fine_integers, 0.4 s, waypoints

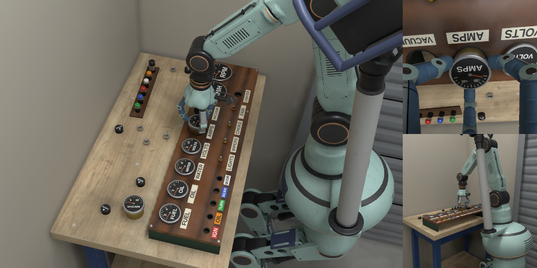R 333 -1 96, 0 0 -100, 56 83 0, 51, tips 0 -33 146, 30 17 146, -29 16 146. Camera 172 896 1084, 11 -65 -75, -97 -22 5
33294,-84,9634,-9230,-29994,12,5139,0,-3330,14596,2963,1710,14615,-2929,1640,14615

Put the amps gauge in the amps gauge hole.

33286,-85,7519,-9233,-29999,8,3642,0,-1768,14067,872,576,13785,-846,562,13786
